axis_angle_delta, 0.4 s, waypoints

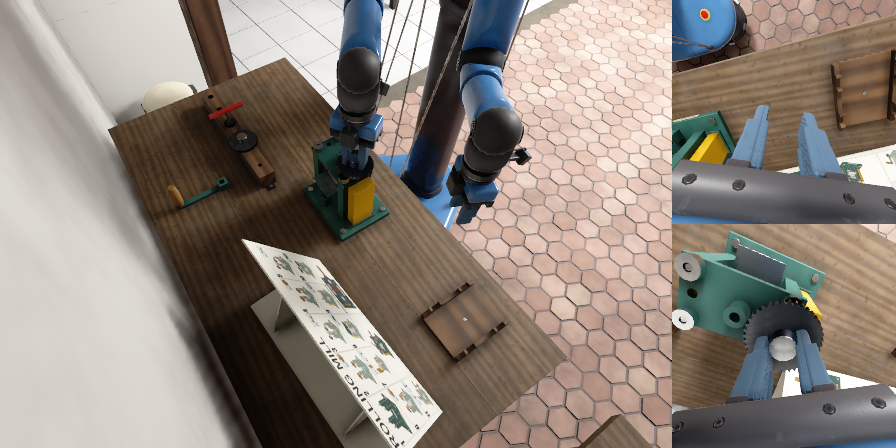R 447 251 212, 1 1 -100, -53 85 0, 27. L 335 471 190, 0 0 -100, 42 91 0, 33. Base. Camera 796 718 880, -28 -45 -85, -83 55 -1

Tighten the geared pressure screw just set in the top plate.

right position: -0.4 -0.2 0.0; rotation: 0.00 0.01 -1.00 53.6; gripper: 0.0
left position: -0.1 -0.1 0.1; rotation: 0.47 -0.88 -0.02 0.1; gripper: 3.2
base: 0.0 0.0 0.0
